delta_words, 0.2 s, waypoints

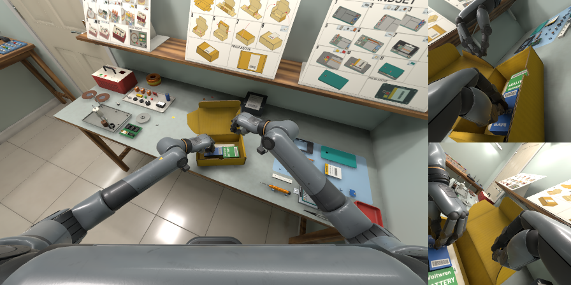R 90 532 448, -33 88 33, -65 -47 60, 0, tips 16 41 123, 24 52 125, 6 50 125, -13 51 121. L -17 631 407, 31 92 22, -77 38 -51, 0, tips 15 -49 120, 24 -52 125, 6 -51 124, -13 -52 121. Base. Head 0 54. Camera 1469, 0 81 58, 100 0 0

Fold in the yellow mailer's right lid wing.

R right 2 up 1 near 2 tipnear 1 ccw 1t501503500i500498500m500499500r499501500 L left 1 down 9 near 1 tipnear 1t507471483i498522489m500512494r499500500
